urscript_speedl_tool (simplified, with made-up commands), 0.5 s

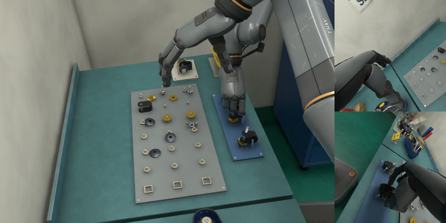R 151 698 775, 1 100 4, -8 4 -100, 7, tips 17 28 108, 25 60 110, 6 45 64, -14 43 57. L 26 385 551, 0 100 0, 100 0 -1, 96, tips 17 13 122, 29 -106 123, 6 -107 125, -18 -107 121. Camera 753, -6 66 75, 100 8 0

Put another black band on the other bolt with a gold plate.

right: speedl(in_tool([0.009, -0.002, 0.010, 0.00, 0.00, 0.00]), a=5)
right: rq_move(255)
right: set_thumb([0.000, 0.000, 0.000])
right: set_index([0.000, 0.000, 0.000])
right: set_middle([0.000, 0.000, 0.000])
right: set_ring([0.000, 0.000, 0.000])
left: speedl(in_tool([0.000, 0.000, 0.000, 0.00, 0.00, 0.00]), a=5)
left: rq_move(0)
left: set_thumb([0.000, 0.000, 0.000])
left: set_index([0.000, 0.000, 0.000])
left: set_middle([0.000, 0.000, 0.000])
left: set_ring([0.000, 0.000, 0.000])
